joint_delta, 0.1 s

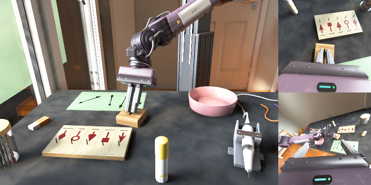R joints 35 34 -45 100 -59 10 -116, 442 57 360, -5 92 -40, 90 -13 -42, 110. L joints -5 15 -5 76 13 -44 -144, 490 389 41, 45 34 -83, 60 -80 0, 9. Torso joints 900. Camera 738 898 341, -44 -80 -40, -87 49 -4

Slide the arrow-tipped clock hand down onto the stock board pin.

R500500500501500500500500 L495502501513500492500499
